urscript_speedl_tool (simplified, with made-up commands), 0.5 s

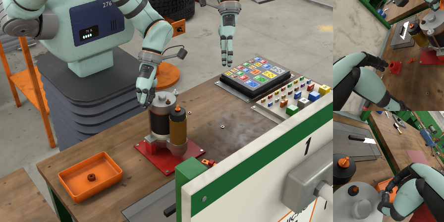R -72 616 850, 0 100 0, -42 0 -91, 1, tips 15 29 90, 15 47 92, 6 37 53. L 151 543 995, 0 100 0, 3 0 100, 81, tips 13 10 103, 18 -89 104, 3 -90 105. Base. Camera 795, -2 60 80, 100 3 0

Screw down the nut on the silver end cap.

right: speedl(in_tool([-0.001, 0.000, 0.000, 0.00, 0.00, 0.00]), a=5)
right: rq_move(233)
right: set_thumb([0.000, -0.008, 0.001])
right: set_index([-0.001, 0.010, 0.001])
right: set_middle([0.000, 0.000, 0.002])
left: speedl(in_tool([0.000, 0.001, 0.000, 0.00, 0.00, 0.00]), a=5)
left: rq_move(0)
left: set_thumb([0.000, 0.000, 0.000])
left: set_index([0.000, 0.000, 0.000])
left: set_middle([0.000, 0.000, 0.000])
set_base([0.000, 0.000, 0.000])
